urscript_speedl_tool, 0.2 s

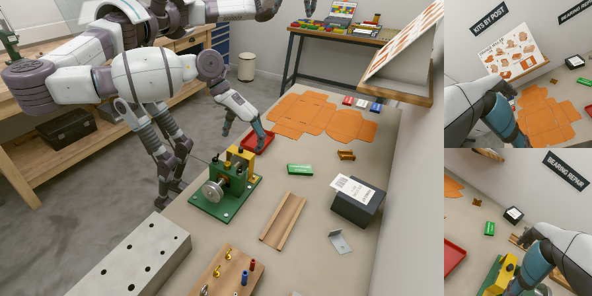R 66 481 651, 0 100 0, 83 0 -56, 108, tips 22 -6 154, 34 122 155, 9 123 154. L 293 194 1154, 0 100 0, -91 0 42, 119, tips 22 14 152, 30 -130 154, 6 -130 154. Base. Camera 656, 0 63 78, 100 0 0

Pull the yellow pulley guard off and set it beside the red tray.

speedl(in_tool([0.000, 0.000, 0.000, 0.00, 0.00, 0.00]), a=5) # right
rq_move(16) # right
set_thumb([0.001, -0.012, -0.008]) # right
set_index([0.000, 0.009, -0.001]) # right
set_middle([0.000, 0.008, 0.000]) # right
speedl(in_tool([0.000, 0.000, 0.000, 0.00, 0.00, 0.00]), a=5) # left
rq_move(0) # left
set_thumb([0.000, 0.000, 0.000]) # left
set_index([0.000, 0.000, 0.000]) # left
set_middle([0.000, 0.000, 0.000]) # left
set_base([0.000, 0.000, 0.00])
